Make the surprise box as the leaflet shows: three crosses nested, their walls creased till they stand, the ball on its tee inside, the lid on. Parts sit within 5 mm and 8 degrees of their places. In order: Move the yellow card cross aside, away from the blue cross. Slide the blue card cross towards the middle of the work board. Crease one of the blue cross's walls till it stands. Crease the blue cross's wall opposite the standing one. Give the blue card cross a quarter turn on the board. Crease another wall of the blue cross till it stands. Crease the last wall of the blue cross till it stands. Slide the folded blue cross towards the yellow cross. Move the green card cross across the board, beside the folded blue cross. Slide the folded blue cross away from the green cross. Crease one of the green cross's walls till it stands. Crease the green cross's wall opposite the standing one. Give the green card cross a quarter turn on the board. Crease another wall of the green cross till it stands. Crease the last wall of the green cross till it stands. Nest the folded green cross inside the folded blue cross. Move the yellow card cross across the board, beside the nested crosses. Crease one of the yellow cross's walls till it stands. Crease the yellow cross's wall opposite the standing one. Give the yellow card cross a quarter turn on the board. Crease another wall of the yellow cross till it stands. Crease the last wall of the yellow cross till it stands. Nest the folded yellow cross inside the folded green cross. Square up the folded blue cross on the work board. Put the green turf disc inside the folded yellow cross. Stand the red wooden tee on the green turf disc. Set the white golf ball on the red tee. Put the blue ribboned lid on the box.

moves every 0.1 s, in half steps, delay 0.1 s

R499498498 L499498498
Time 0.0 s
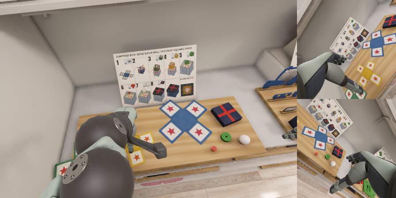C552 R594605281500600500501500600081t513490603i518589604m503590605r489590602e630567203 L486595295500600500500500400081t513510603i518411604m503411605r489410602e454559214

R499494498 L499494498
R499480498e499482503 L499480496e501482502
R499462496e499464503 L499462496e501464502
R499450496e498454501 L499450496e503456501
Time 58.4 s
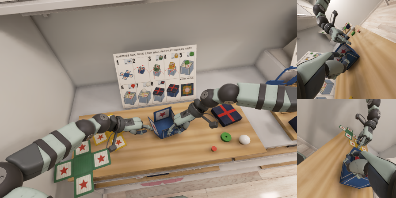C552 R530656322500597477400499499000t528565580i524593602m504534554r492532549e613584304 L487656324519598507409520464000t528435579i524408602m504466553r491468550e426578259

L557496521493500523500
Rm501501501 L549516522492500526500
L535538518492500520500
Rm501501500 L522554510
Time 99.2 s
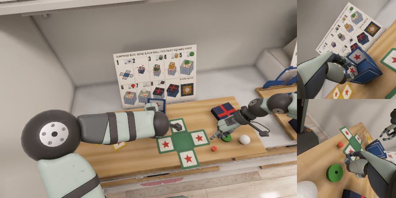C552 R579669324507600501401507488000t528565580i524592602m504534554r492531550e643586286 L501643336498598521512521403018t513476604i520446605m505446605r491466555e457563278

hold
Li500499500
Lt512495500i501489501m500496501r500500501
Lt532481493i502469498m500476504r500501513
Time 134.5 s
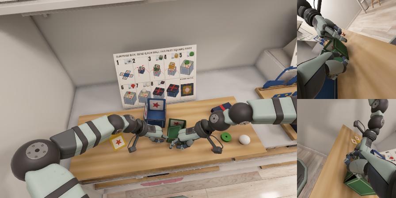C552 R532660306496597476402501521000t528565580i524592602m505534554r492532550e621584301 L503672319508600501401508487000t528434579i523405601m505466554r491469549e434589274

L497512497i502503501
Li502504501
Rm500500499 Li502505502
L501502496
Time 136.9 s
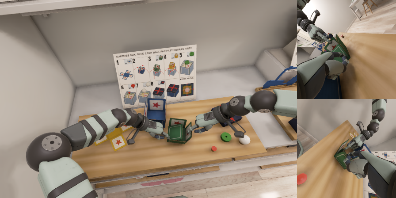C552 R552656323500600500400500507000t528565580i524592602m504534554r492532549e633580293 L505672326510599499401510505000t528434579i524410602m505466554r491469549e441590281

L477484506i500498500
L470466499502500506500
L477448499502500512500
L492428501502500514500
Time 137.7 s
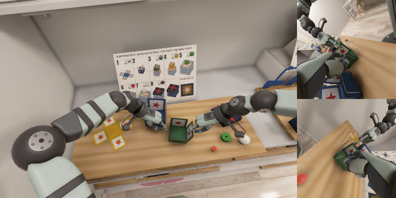C552 R552656323500600500400500507000t528565580i524592602m504534554r492532549e633580293 L502651327500600500400500507000t528434579i524408602m505466554r491469549e443576277

L551502494
L536526495
L510536497
L481522500
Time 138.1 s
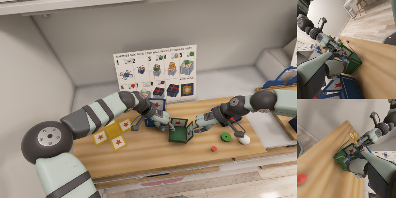C552 R552656323500600500400500507000t528565580i524592602m504534554r492532549e633580293 L509654327500600500400500507000t528434579i524408602m505466554r491469549e446576279

R497494497 L463500502
R497476497 L472474499500500500500
R497460497 L491458497
R501468497 L501468497
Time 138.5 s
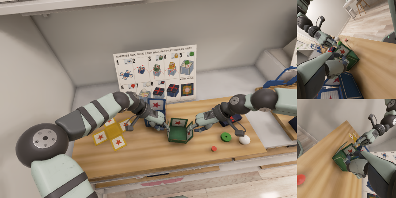C552 R551651323500600500400500507000t528565580i524592602m504534554r492532549e633578292 L503652327500600500400500507000t528434579i524408602m505466554r491469549e444575277

hold
hold
hold
hold
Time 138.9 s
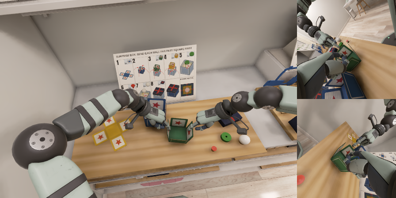C552 R552650323500600500400500507000t528565580i524592602m504534554r492532549e633577291 L504650327500600500400500507000t528434579i524408602m505466554r491469549e444575277

hold
R499498496 L499498496
R499498496 L499498496
L499498496
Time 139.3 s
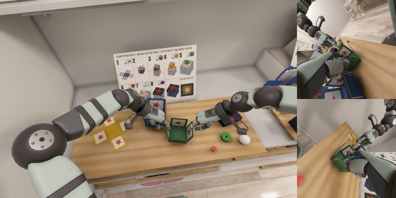C552 R551650323500600500400501507000t528565580i524592602m504534554r492532549e633577291 L504650327500600500400500507000t528434579i524408602m505466554r491469549e444574277

hold
hold
R514476512500490500500 L498498494500476500500
R529460524500478500500 L494498489500452500500e460514473
R533490529500474500500 L494498487500442500500
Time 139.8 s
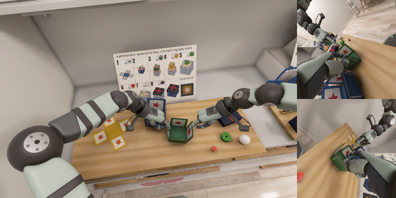C552 R554646326500600500400500499000t528565580i524592602m504534554r492532549e633576290 L503650326500600500401500489000t528434579i524408602m505466554r491469549e440575274

R530530526500476500500 L494500487500440500500
R518532517500484500500 L494500489500440500500
L494500489500442500500
L494500487500442500500
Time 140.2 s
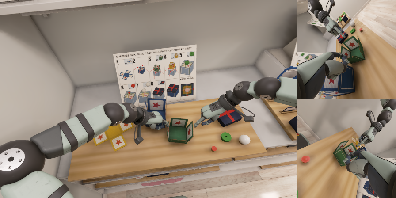C552 R558651330500600500401500487000t528565580i524592602m504534554r492532549e632577292 L502651324500600500415500447000t528434579i524408602m505466554r491469549e434576268

R501498496 L494500487500446500500
L497498490500466500500
L499498496500488500500
R500500500
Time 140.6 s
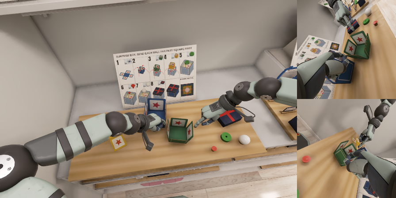C552 R558650330500600500401500487000t528565580i524592602m504534554r492532549e632577292 L501650322500600500432500427000t528434579i524408602m505466554r491469549e433575266

hold
hold
hold
R505516496e504516505 L502518499
R504532494 L503534501
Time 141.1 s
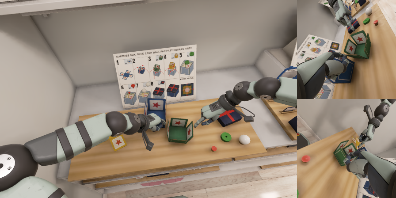C552 R558651330500600500401500487000t528565580i524592602m504534554r492532549e632578293 L501651322500600500432500427000t528434579i524408602m505466554r491469549e433575267

R491528497 L512528498e506520519
R475512502 L520512496
R471502501 L519504494
R477500499 L513500496
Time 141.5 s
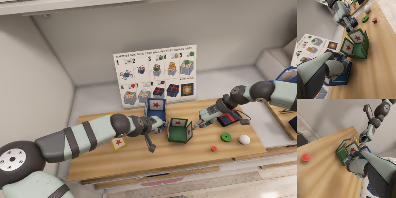C552 R556656330500600500401500487000t528565580i524592602m504534554r492532549e629580295 L504656322500600500432500427000t528434579i524408602m505466554r491469549e435578270

hold
R497498499
hold
hold
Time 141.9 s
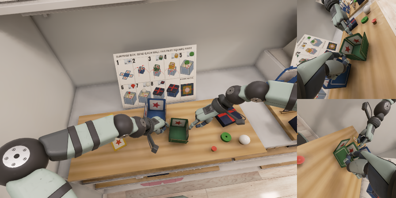C552 R553656330500600500401500487000t528565580i524592602m504534554r492532549e628580296 L505656322500600500432500427000t528434579i524408602m505466554r491469549e435577270

R503496497 L497496499
R507492496 L494490500
R507476496 L493474498
R503462497 L497462497
R501470497 L499470496
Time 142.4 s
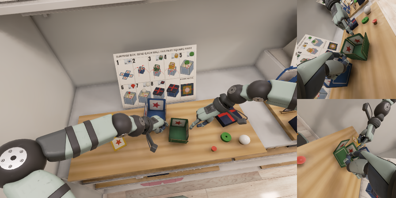C552 R554652330500600500401500487000t528565580i524592602m504534554r492532549e630578294 L504653322500600500432500427000t528434579i524408602m505466554r491469549e435575268

R501488497
hold
hold
hold
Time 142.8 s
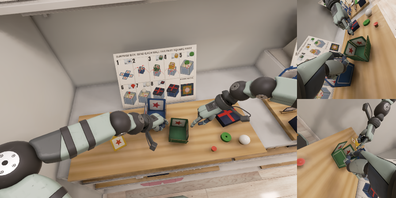C552 R555650330500600500401500487000t528565580i524592602m504534554r492532549e630577294 L504650322500600500432500427000t528434579i524408602m505466554r491469549e435574268

hold
R478474528 L508476487502526499500
R455458561503500501500 L519458475502552499500
R442490574 L529468465500560500500
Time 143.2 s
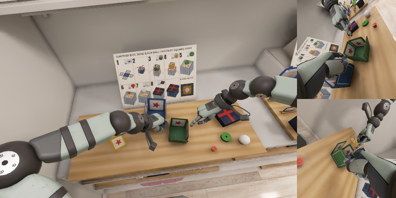C552 R552646335500600500401500487000t528565580i524592602m504534554r492532549e623576297 L506647321500600500423501437000t528434579i524408602m505466554r491469549e434573266

R448534565 L534494457500560500500
R471534541 L534522462500562500500
R494512513 L524540471500558500500e517522534
L515530482500536500500e511520526
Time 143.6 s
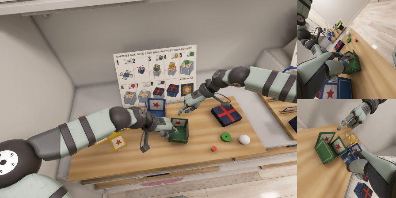C552 R542650346500600500401500487000t528565580i524592602m504534554r492532549e613579303 L512648313500600500403500477000t528434579i524408602m505466554r491469549e437574270

hold
hold
hold
hold
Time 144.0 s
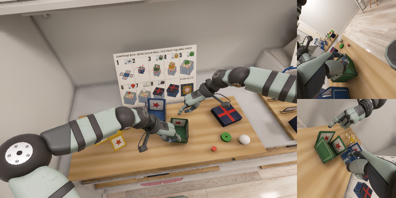C552 R543650346500600501401500487000t528565580i524592602m504534554r492532549e613579302 L513651312500600500401500488000t528434579i524408602m505466554r491469549e438575272

L499500498500500500500
R502500499
hold
hold
R503516495 L504516501
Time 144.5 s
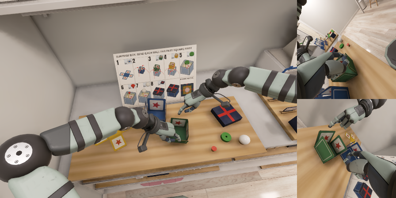C552 R543650346500600501401500487000t528565580i524592602m504534554r492532549e613579303 L513651312500600500401500488000t528434579i524408602m505466554r491469549e438575271

R502532493499502498500 L508532506
R503528491 L507528517
R500514487500500500500 L506514525
R501504489 L504502524
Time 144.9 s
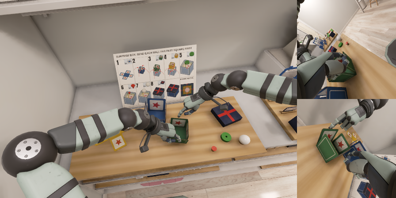C552 R543655345501600500401501488000t528565580i524592602m504534554r492532549e613581303 L514656314500600500401500488000t528434579i524408602m505466554r491469549e439578274

L504498518
L502498508
hold
hold
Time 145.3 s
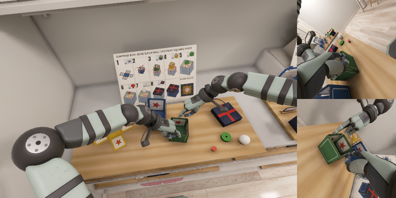C552 R543656344500600500401500488000t528565580i524592602m504534554r492532549e614581303 L515656318500600500401500488000t528434579i524408602m505466554r491469549e442578277

R499498498
R501496502 L501498496
R501492504 L499492492
R501474504 L499474492
R500460500e497488497 L500460494
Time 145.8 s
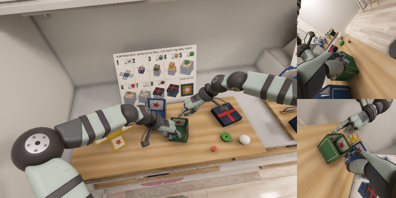C552 R543655345500600500401500488000t528565580i524592602m504534554r492532549e613580303 L514655318500600500401500488000t528434579i524408602m505466554r491469549e441577275

R499470498e499494498 L499470496
R501488497
hold
hold
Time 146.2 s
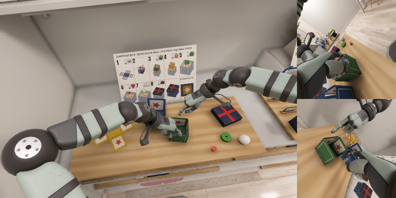C552 R543650345500600500401500488000t528565580i524592602m504534554r492532549e614579302 L514650317500600500401500488000t528434579i524408602m505466554r491469549e441575274

hold
hold
R499498496
R499498496
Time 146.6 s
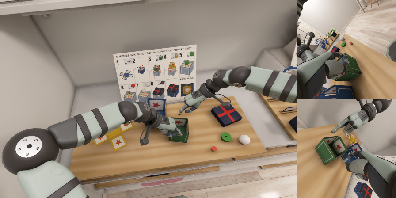C552 R543650345500600500401500488000t528565580i524592602m504534554r492532549e614579302 L514650317500600500401500488000t528434579i524408602m505466554r491469549e441575274

hold
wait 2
Rt499495506i500500501m500499503
Rt497477520i498499502m500500519r500500501
Rt492448526i497497502m500522544r500501504
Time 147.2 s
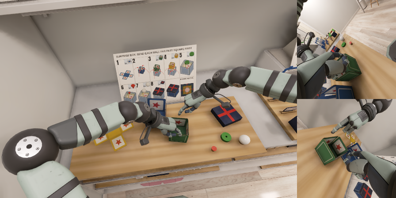C552 R543650345500600500401500488000t528563582i524593602m504533556r492532549e614579302 L514650317500600500401500488000t528434579i524408602m505466554r491469549e441575274

Rt488435519i496496502m501550547r500502505
Rt488445507m501550533r500502505
Rt491465498m501537510
Rm500519500r500501502
